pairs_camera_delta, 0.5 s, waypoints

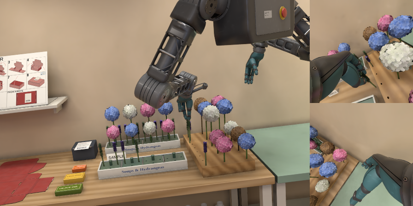R 515 -137 1647, -10 94 -32, -15 31 94, 96, tips 15 -12 123, 21 106 124, 4 106 125, -13 107 122. L 161 68 1508, 11 97 21, 16 19 -97, 8, tips 15 -31 124, 25 -53 126, 6 -54 125, -10 -41 63. Base. Camera 617, -11 -97 -21

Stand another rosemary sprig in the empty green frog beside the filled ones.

R: position x=+0 y=+0 z=+0 | L: position x=-92 y=+12 z=-31 rotation rx=+1.5 ry=+3.2 rz=-0.6 grip=-8 thumb thumb_x=+1 thumb_y=-3 thumb_z=+0 index index_x=-2 index_y=+3 index_z=-1 middle middle_x=+0 middle_y=-1 middle_z=+0 ring ring_x=+0 ring_y=+0 ring_z=+0 | base forward=+0 left=+0 turn_left=+0.0
